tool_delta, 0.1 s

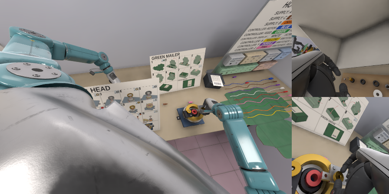R 367 573 259, 0 100 0, 35 0 94, 9, tips 17 30 106, 18 66 107, 6 44 69. L -201 568 415, 0 100 0, -75 0 66, 11, tips 17 -28 107, 18 -66 107, 6 -44 74. Base. Head 39 58. Camera 674, 0 85 53, 100 0 0

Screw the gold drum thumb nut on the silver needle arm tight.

R500501501501500459503t500498500i500503500m500500501 L500500500500500500501t500500500i500500500m499500500 B500500500
